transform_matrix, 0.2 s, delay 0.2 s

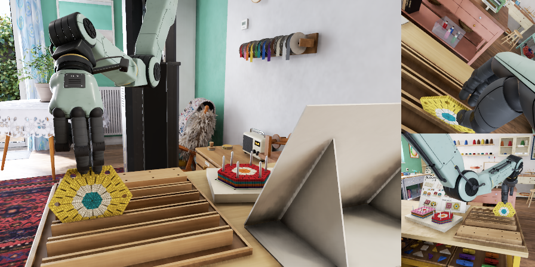R 636 -383 147, 0 0 -100, 99 -15 0, 18, tips 19 38 149, 31 75 150, 8 74 150, -14 49 80. Camera 1164 -453 304, -85 48 -20, 49 87 2
matrix: 0.154 0.988 0.000 0.636 0.988 -0.154 -0.001 -0.383 -0.001 0.000 -1.000 0.147; gripper: 0.018; thumb: 0.019 0.038 0.149; index: 0.031 0.075 0.150; middle: 0.008 0.074 0.150; ring: -0.014 0.049 0.080

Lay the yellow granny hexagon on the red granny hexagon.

matrix: 0.154 0.988 0.001 0.637 0.988 -0.154 -0.002 -0.383 -0.001 0.001 -1.000 0.135; ring: -0.014 0.049 0.079
